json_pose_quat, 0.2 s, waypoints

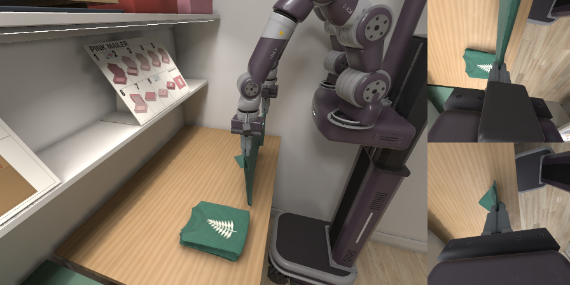R 352 -71 1018, 0 1 -100, -100 5 0, 5. L 367 310 1021, -1 0 -100, -100 3 1, 5. Base. Camera 264 895 1410, 30 -80 -52, -94 -33 -4
{"right": {"position": [0.352, -0.071, 1.018], "rotation": [0.001, -0.690, 0.724, 0.003], "gripper": 0.005}, "left": {"position": [0.367, 0.310, 1.021], "rotation": [0.003, 0.698, -0.716, -0.001], "gripper": 0.005}, "base": [0.000, 0.000, 0.000]}

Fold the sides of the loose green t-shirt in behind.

{"right": {"position": [0.340, -0.067, 1.041], "rotation": [0.001, -0.693, 0.721, 0.002], "gripper": 0.007}, "left": {"position": [0.356, 0.314, 1.043], "rotation": [0.003, 0.696, -0.718, 0.003], "gripper": 0.007}}
